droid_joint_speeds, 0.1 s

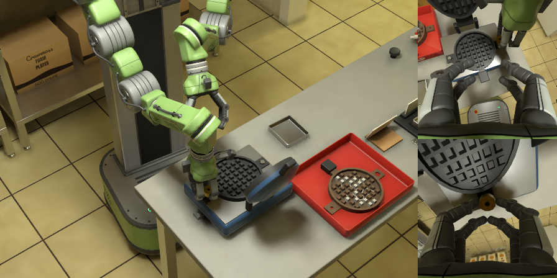R joints -8 26 13 77 113 157 130, 576 -126 93, 0 0 -100, 99 -17 0, 29, tips 18 -22 147, 18 23 147, -18 7 142, -18 -8 143. L joints -44 -26 56 100 121 116 -104, 453 -39 190, 62 -12 -78, -19 -98 0, 46, tips 18 31 147, 18 -31 147, -18 -31 147, -18 32 147. Torso joints 676. Base. Camera 1474 -599 1390, -60 33 -73, 48 88 0

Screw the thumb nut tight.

[-0.03, 0.03, 0.20, -0.35, 0.22, -0.27, -1.93, 0.70, 0.012, -0.006, -0.005, 0.000, 0.000, 0.000, 0.000, 0.024, 0.005, 0.000, -0.024, 0.005, 0.00, 0.00, 0.00, 0.00, 0.00, 0.00, 0.00, 0.63, 0.000, 0.000, 0.000, 0.000, 0.000, 0.000, 0.000, 0.000, 0.000, 0.000, 0.000, 0.000, 0.000, 0.000, 0.000, 0.00]
